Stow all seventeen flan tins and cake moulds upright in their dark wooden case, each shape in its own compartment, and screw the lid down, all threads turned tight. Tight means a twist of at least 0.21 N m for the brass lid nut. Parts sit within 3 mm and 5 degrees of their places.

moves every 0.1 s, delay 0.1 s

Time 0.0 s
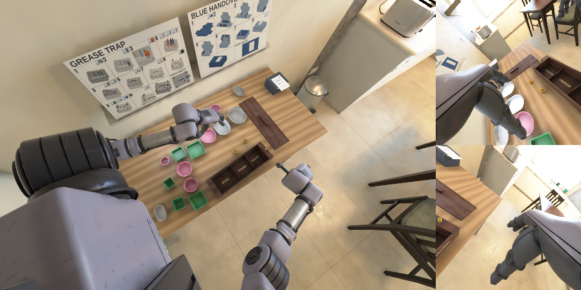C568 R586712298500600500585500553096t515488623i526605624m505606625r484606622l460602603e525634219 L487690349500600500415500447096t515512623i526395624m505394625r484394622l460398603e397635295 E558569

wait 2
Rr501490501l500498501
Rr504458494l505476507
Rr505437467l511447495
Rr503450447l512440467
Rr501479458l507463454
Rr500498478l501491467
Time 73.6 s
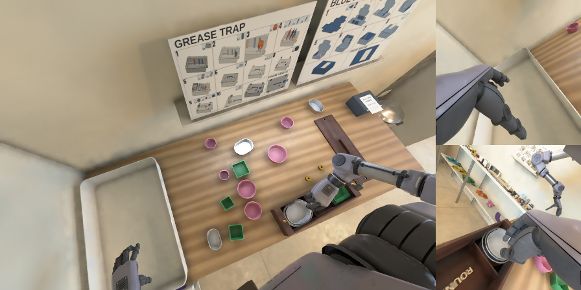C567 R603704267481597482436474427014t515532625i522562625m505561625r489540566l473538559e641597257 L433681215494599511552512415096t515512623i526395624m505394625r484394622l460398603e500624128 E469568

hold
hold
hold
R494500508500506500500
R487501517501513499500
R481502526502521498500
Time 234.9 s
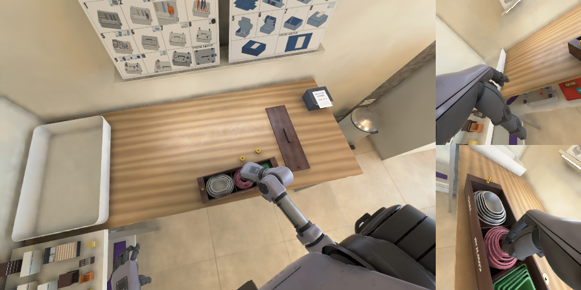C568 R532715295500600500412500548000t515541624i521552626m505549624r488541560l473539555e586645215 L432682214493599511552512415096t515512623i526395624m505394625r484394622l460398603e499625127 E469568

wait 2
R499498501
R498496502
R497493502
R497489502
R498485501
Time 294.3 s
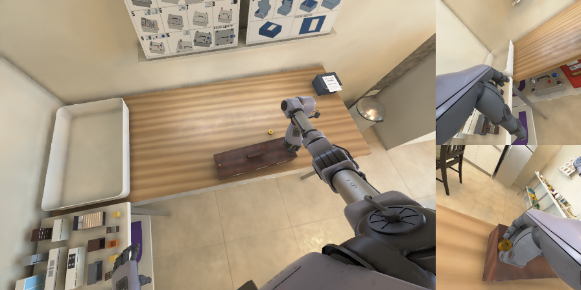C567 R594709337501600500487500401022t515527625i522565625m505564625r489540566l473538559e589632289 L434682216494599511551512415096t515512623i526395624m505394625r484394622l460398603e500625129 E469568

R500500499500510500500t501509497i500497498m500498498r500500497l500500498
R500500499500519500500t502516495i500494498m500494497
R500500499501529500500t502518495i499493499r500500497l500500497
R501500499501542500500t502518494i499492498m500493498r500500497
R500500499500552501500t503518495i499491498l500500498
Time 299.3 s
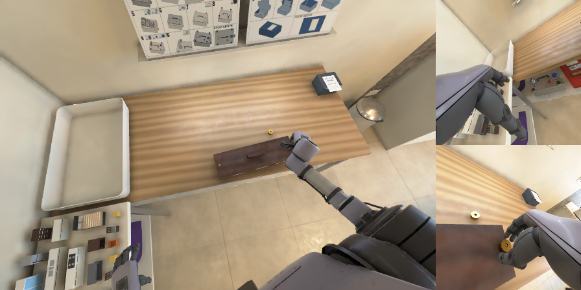C567 R594708337502600499532500595034t515522624i523571625m505571625r489541564l473538558e613636242 L434682216494599511551512415096t515512623i526395624m505394625r484394622l460398603e500625129 E469568

R500499499500449502500l500500501
R500499500500455502500
R500499501500461501500
R501499501500467501500
R500499501500479501500
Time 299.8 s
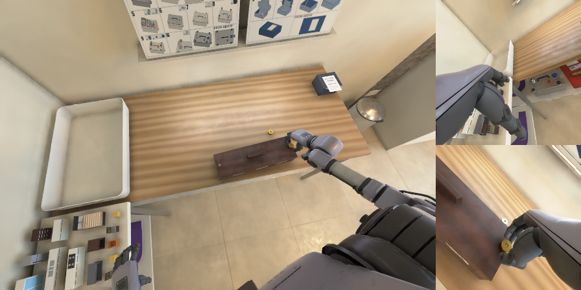C567 R594708337501600500446500584034t515522624i523572625m505571625r489540566l473538559e631618251 L434682216494599511551512415096t515512623i526395624m505394625r484394622l460398603e500625129 E469568

hold
R500500500499499501500
hold
hold
R500501500t500501500m500499500
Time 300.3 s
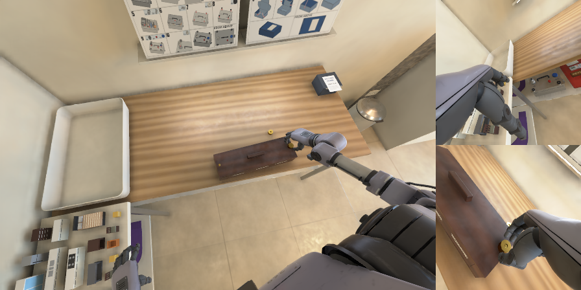C567 R594708337500600500440500580034t515522624i523572625m505571625r489540566l473538559e632616254 L434682216494599511551512415096t515512623i526395624m505394625r484394622l460398603e500625129 E469568

R501503500t500504500i500497500m500496500
R501502500500501501500t500508500i499493500m500493500
R500501500500503501500t500510500i499490500m500493500
R500500499500506500500t500504500i500496500
R500500500500510500500t500500499i500499500
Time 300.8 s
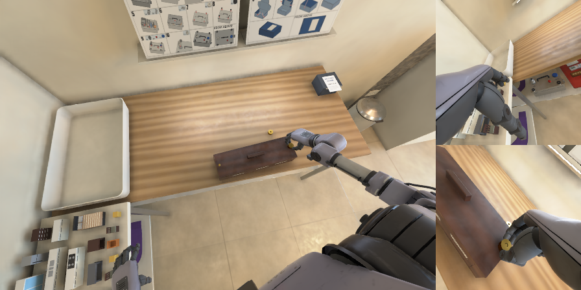C567 R594709337500600500443500582022t515528625i522565626m505564625r489540566l473538559e632617253 L434682216494599511551512415096t515512623i526395624m505394625r484394622l460398603e500625129 E469568

R500501500500519500500t501507498i500497499m500498499r500500499l500500499
R500501500500526500500t502515496i499493498m500495498r500500497l500500497
R499500499500524500500t502515496m500495498
R499500500500517500500t503516495i499492497m500494497r500500497l500500498
Rt504517495i499490497m500492497r500500497l500500498
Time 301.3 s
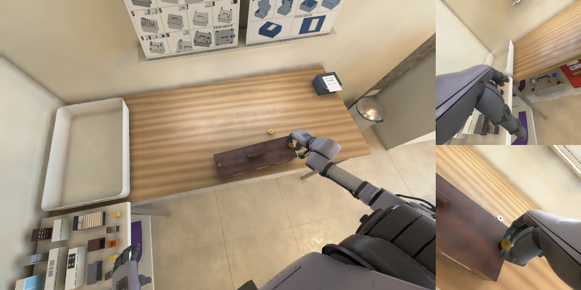C567 R594709337500600499477500597019t513530624i522565625m505563625r489540563l473538556e627624246 L434682216494599511551512415096t515512623i526395624m505394625r484394622l460398603e500625129 E469568

Rt504518494l500500498
R499500501501501500500r500500497l500500498
Rt504512497i499493498m500496498l500501498
R499499500500500500500t504513496m500496498r500501497l500501498
Rt504515496i499492498m500495498l500501498
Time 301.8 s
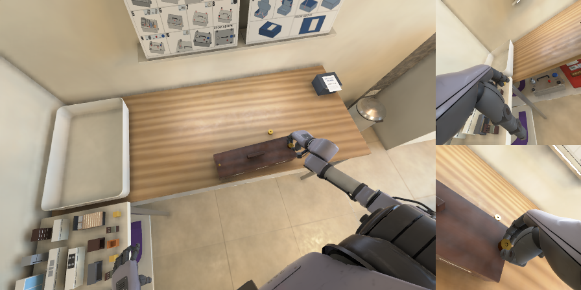C567 R594709337500600500479500598019t514530624i522565625m505562624r489540559l473538553e626624245 L434682216494599511551512415096t515512623i526395624m505394625r484394622l460398603e500625129 E469568

Rt504517494i499491497m500493497r500501498l500501498
Rt504522492i499488496m500491496r500501499
R498500501500502500500t506534485i498481494m500485493
R498501501500505500500t507537482i498480492m500483491l500501500
R498500501500511500500t507538482i498479492m500483492r500501500
R499500500500516500500t508539481
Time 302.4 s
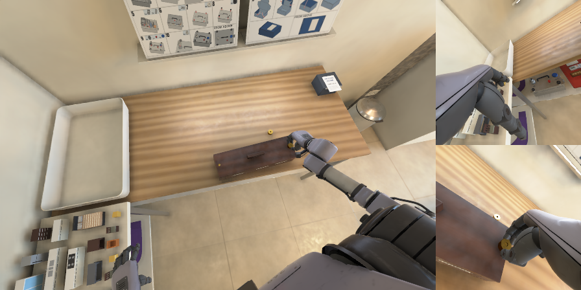C567 R594709337500600500487500599017t514531624i522564625m505561624r488542556l472540551e625626244 L434682216494599511551512415096t515512623i526395624m505394625r484394622l460398603e500625129 E469568

R499500500500518500500r500501499
R499500500500519500500l500500499
R498500501500520500500
R498501501500520500500
R499500501500520500500
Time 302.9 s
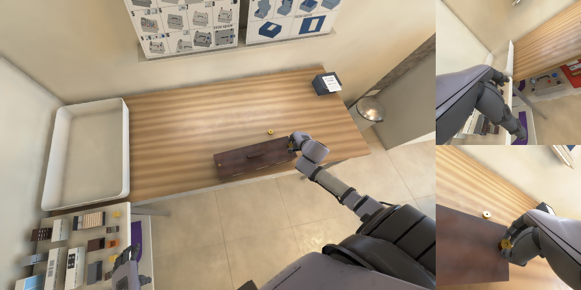C567 R594709337500600500517500599017t513531624i522564625m505561624r488543555l472540551e621630242 L434682216494599511551512415096t515512623i526395624m505394625r484394622l460398603e500625129 E469568

R499500501500520500500
R499500501500520500500
R499500501500519500500
R499500501500519500500t511539481m500482491
R499500501500520500500
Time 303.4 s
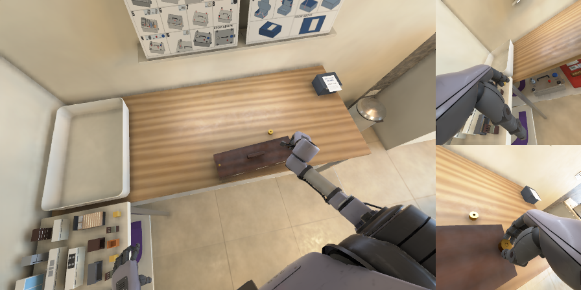C567 R594709337500600500549500587017t511531624i522564625m505562625r488543555l472540550e613636242 L434682216493599511551512415096t515512623i526395624m505394625r484394622l460398603e500625129 E469568

R500500501500520500500
R500500501500519500500
R500500500500515499500t514539480
R500500500500510499500
R500500500500500500500
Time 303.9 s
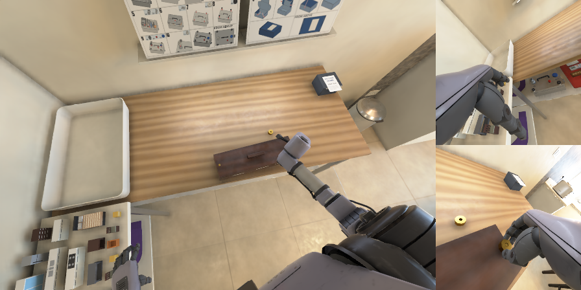C567 R594709337500600500573500568017t511531624i522563625m505562625r488543555l472540550e604642245 L434682216493599511551512415096t515512623i526395624m505394625r484394622l460398603e500625129 E469568

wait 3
Rt515539480
Rt514538482m500483492
Rt507519494i499490497m500491497
Rt499500500i500499500m500499500
Ri500501500m500501500
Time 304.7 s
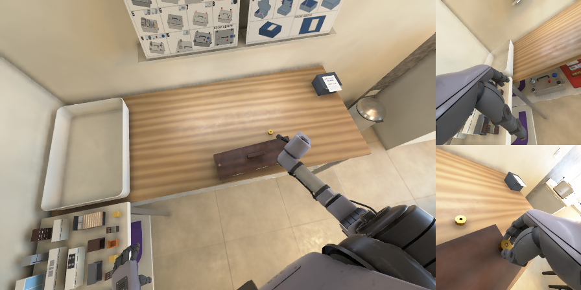C567 R594709337500600500571500570018t511530624i522564625m505562625r488543555l472540550e605641244 L434682216494599511551512415096t515512623i526395624m505394625r484394622l460398603e500625129 E469568

Rt501500500
Rt501500500i500501500m500501500
Ri500501500m500501500
Rt502495500i501505500m500505500r500499501l500500501
Rt504491500i501510500m500510500r500498505l500499504
Ri501508500m500508500l500499505
Rt502497500i500504500m500504500r500499505l500499504
